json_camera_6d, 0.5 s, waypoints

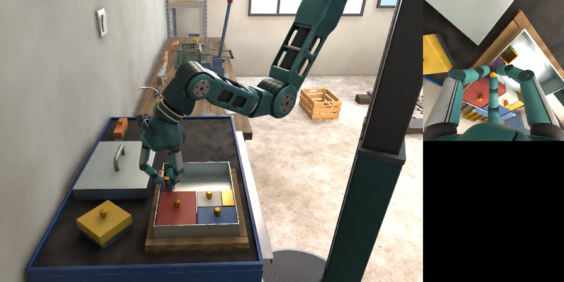R -106 87 758, 0 89 46, 97 -11 22, 15, tips 0 -17 152, 13 8 152, -13 7 153. Base. Camera 1485, 0 -87 -49
{"arm": {"position": [-0.106, 0.087, 0.758], "rotation": [-0.245, -0.448, 0.860, 0.969, -0.111, 0.219], "gripper": 0.015, "thumb": [0.000, -0.017, 0.152], "index": [0.013, 0.008, 0.152], "middle": [-0.013, 0.007, 0.153]}, "base": [0.000, 0.000, 0.000]}

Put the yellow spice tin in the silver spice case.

{"arm": {"position": [-0.108, 0.083, 0.755], "rotation": [-0.245, -0.448, 0.860, 0.969, -0.111, 0.219], "gripper": 0.025, "thumb": [0.000, -0.020, 0.153], "index": [0.017, 0.010, 0.152], "middle": [-0.018, 0.011, 0.153]}, "base": [0.000, 0.000, 0.000]}
